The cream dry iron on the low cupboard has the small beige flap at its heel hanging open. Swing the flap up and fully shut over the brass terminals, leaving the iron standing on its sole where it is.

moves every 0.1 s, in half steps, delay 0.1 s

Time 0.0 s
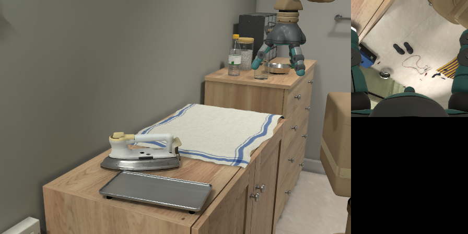C517 R577550543500600500598500482133t500420620i570540620m430540620e671455574

hold
R490510503499512503500
R474526508498530505500
R455542514498550508500
R442556519498566513500
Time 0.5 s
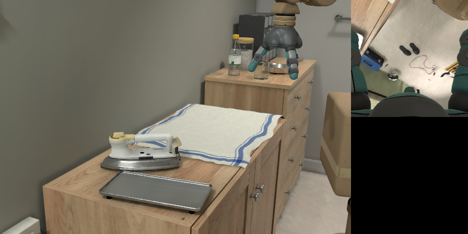C517 R574554544497600500594502467133t500420620i570540620m430540620e669455573

R436564520494574515500
R436566520493578516500
R434564521490578515500
R433564519489576513500
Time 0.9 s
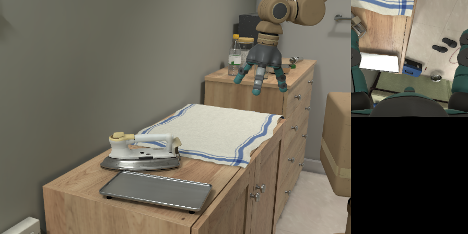C517 R560568549487599500563508422133t500420620i570540620m430540620e655458571

R436564520487576514500
R436564520486576515500
R436562520481574515500
R434564521480574514500
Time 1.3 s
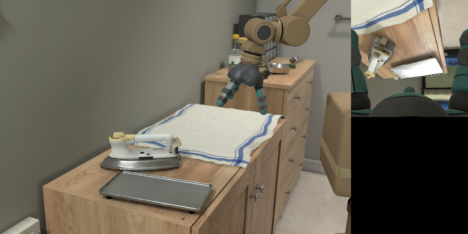C517 R544583554475597499504500400133t500420620i570540620m430540620e636467569

R434564521478574515500
R436564520477574515500
R444556518477564513500
R457542513482548508500
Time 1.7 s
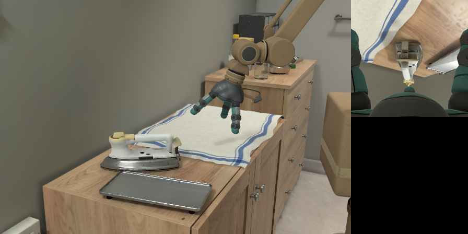C517 R531597558465594499454482413133t500420620i570540620m430540620e622477569

R475524509490528506500
R490508503
R500500500500502500500
hold
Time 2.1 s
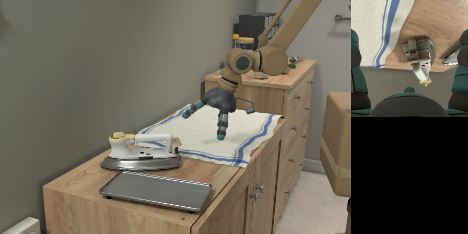C517 R527600559462593499444477420133t500420620i570540620m430540620e619480569

R500500500500500500500
R493502504495508503500
R483506507486520508500
R474510510476532511500
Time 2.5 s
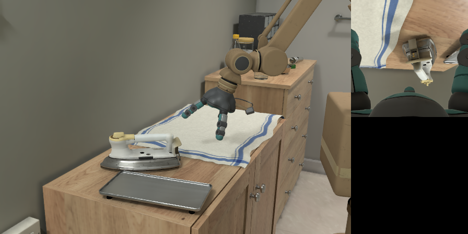C517 R526601559461592499441474424133t500420620i570540620m430540620e618480569

R464514513467540514500
R459514516462546514500
R458516519460546515500
R460516518459544514500
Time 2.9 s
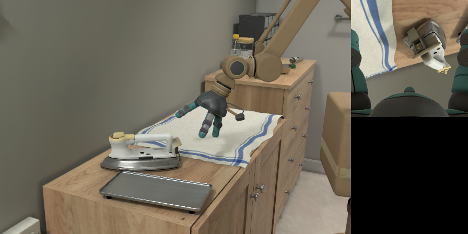C517 R517604563449585489425449458133t500420620i570540620m430540620e613486573

R459516516456544511500
R459514516455542509500
R459516516455540509500
R459516516452540509500
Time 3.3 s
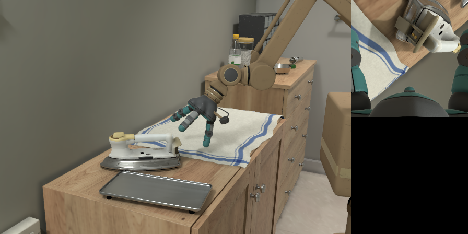C517 R508608566438576481422437502133t500420620i570540620m430540620e607493577

R459516516451538507500
R465514515457530506500
R473510513466522505500
R483504507479514503500
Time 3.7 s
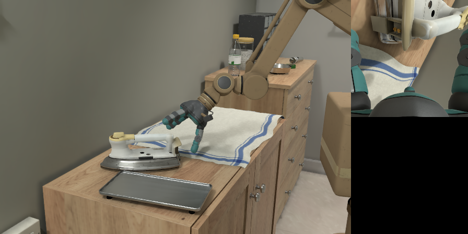C517 R501611569430567474429440537133t500420620i570540620m430540620e603499580

hold
hold
R500500500
R500500500
R499502503
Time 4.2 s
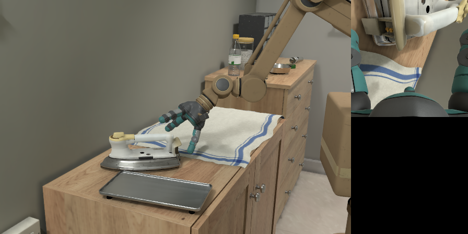C517 R500611570428564473431442543133t500420620i570540620m430540620e602501581

R490508510499502503500
R479516519498502505500
R472520523498502505500
R472518520499504503500
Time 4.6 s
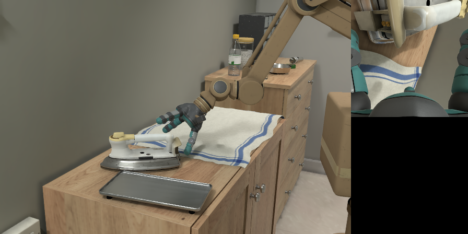C517 R497613573427563474433440544133t500420620i570540620m430540620e601504582

R478512510
R483508503
R489504497
R494502494500498500500
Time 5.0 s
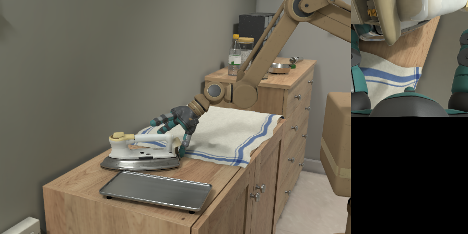C517 R492616574426562475434440546133t500420620i570540620m430540620e599509584

R497500490500492500500
R497500486500484500500
R495498482499472503500
R491498480499464503500
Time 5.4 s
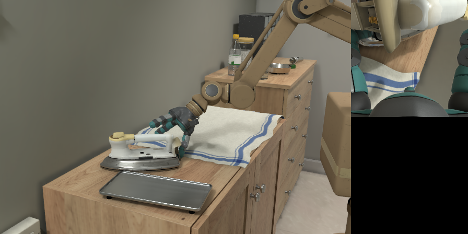C517 R491616572428562468431440540133t500420620i570540620m430540620e598510584

R491500480500462500500
R494500478500460500500
R497498479500460500500
R498498480498464501500
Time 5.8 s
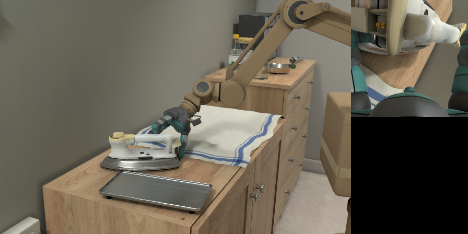C517 R490616567440562449423439518133t500420620i570540620m430540620e597514586

R501498486498472501500
R504496491499482498500
R507494496499492498500
R506496499
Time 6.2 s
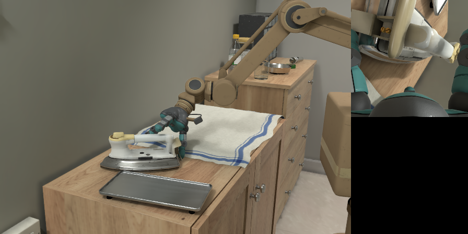C517 R490616565450562439420440504133t500420620i570540620m430540620e596518588

R502498503
R497502504
R495504503
R493504499
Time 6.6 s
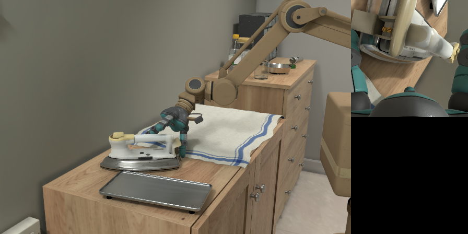C517 R490616565450561439420440505133t500420620i570540620m430540620e596518588

hold
R497500499
hold
hold
R499500498
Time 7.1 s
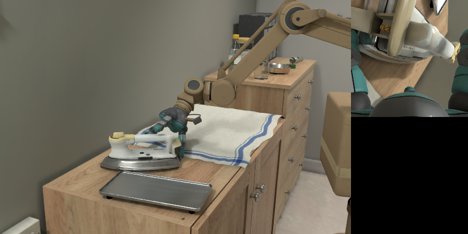C517 R489616565450561439420440505133t500420620i570540620m430540620e595519588

R496500497500498500500
R497500495498494501500
R500500491496490500500
R502500487493480499500
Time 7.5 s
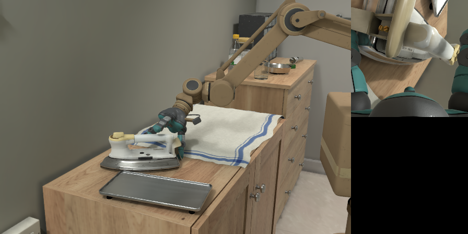C517 R489616564453561436420440502133t500419619i570540620m430540620e595521589

R501500486487470498500
R501500486485464497500
R504498486486466499500
R506496490490478499500
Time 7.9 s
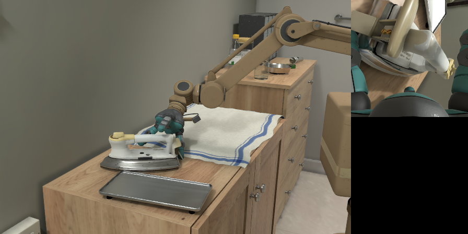C517 R489616561470555422420440489133t500419619i570540620m430540620e593532591

R508496493495490498500
R509494495498496501500
R508494498500502500500
R503498510504514500500t500501500
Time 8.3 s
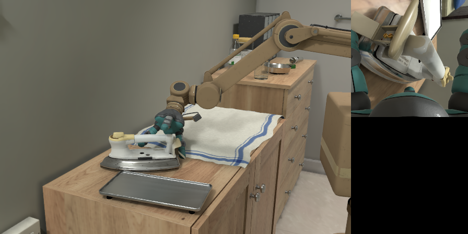C517 R490615560474553419421440486133t500419619i570540620m430540620e593533591

R496500518510528501500
R494502517515534503500
R492504509515532503500t500499500
R493504504508522502500t500499500
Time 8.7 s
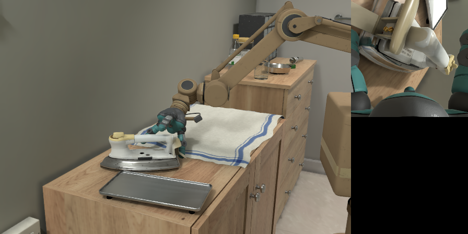C517 R490616563459559430420440497133t500420620i570540620m430540620e594525590

hold
hold
hold
R502498495
R504498491t500501500
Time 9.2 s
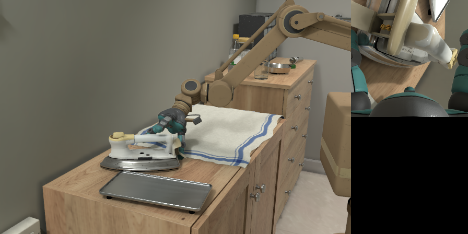C517 R489616563454560434420440501133t500419619i570540620m430540620e595522589

R509496492500502500500
R512494498497504502500
R516490505496508505500
R517486509494510506500
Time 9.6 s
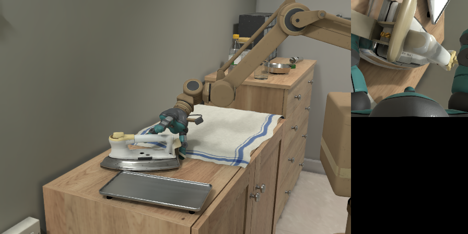C517 R490616562453559434421439502133t500420619i570540620m430540620e595520588

R518482508493510508500
R517478509493512508500t500499500
R516476507492514509500
R514476504491514508500
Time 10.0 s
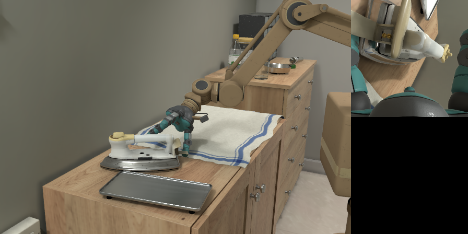C517 R494612564445553436425435512133t500420619i570540620m430540620e597515589

R509476500492512507500
R503476496494510506500
R494476494496506505500t500501500
R485478494
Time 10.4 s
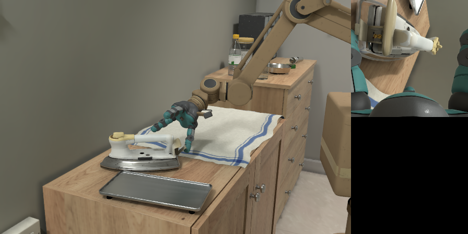C517 R496606564436546439430432523133t500419619i570540620m430540620e599509588

R484486495
R486492496
R489496497
R493498499
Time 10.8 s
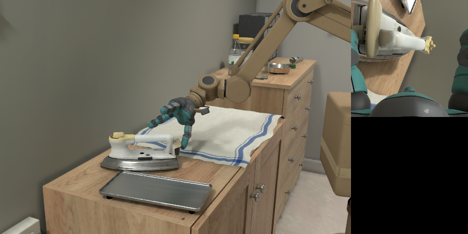C517 R493604563435545439430432523133t500419619i570540620m430540620e599509588

Rt500501501
hold
R500500500
Rt500502501
hold
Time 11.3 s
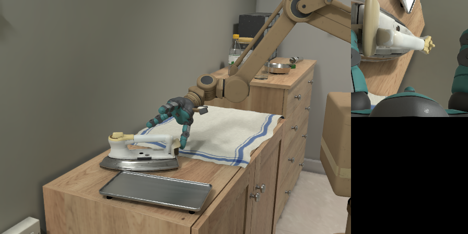C517 R492604563435545439430432523133t500418619i570540620m430540620e599510588

R509498504500498500500t500503501
R522498511500494500500
R538496527500486500500t500501501
R547494542500478500500t500499500
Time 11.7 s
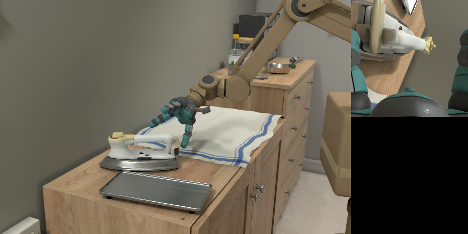C517 R495604564437546437430432521133t500421620i570540620m430540620e599509588

R549494550500472500500
R543494547500472500500
R526496529500482500500
R510498510
